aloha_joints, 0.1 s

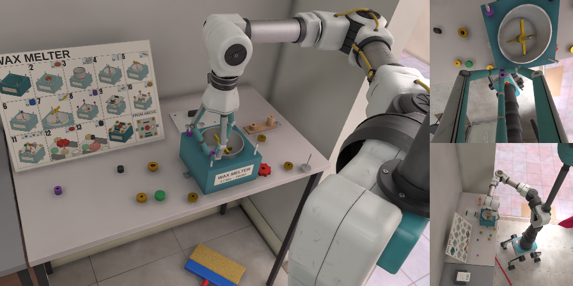R joints 95 57 -92 119 -89 90 34, 417 -183 134, 0 0 -100, -88 -47 0, 12, tips 0 -10 199, 11 8 199, -12 7 199. Torso joints 317. Base. Camera 0 390 753, 45 -63 -64, -74 -66 13
[1.665, 0.995, -1.603, 2.069, -1.561, 1.563, 0.587, 0.07, 0.000, -0.010, 0.199, 0.011, 0.008, 0.199, -0.012, 0.007, 0.199, 0.317, 0.000, 0.000, 0.000]

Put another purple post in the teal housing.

[1.633, 0.994, -1.617, 2.068, -1.595, 1.536, 0.586, 0.00, 0.000, 0.000, 0.196, -0.004, 0.000, 0.193, 0.002, 0.001, 0.194, 0.317, 0.000, 0.000, 0.000]
